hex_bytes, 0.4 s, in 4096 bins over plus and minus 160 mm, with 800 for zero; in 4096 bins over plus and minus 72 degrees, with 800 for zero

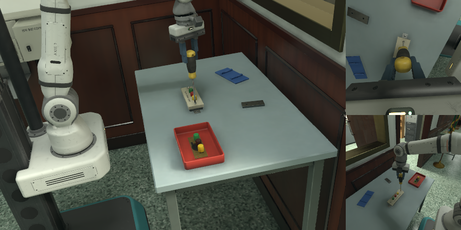R 5 448 1119, 1 100 0, -87 1 -50, 31. Base. Camera 1414, -6 51 86, 99 12 0

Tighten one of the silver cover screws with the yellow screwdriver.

8037E180A804806AA4CD5800800800
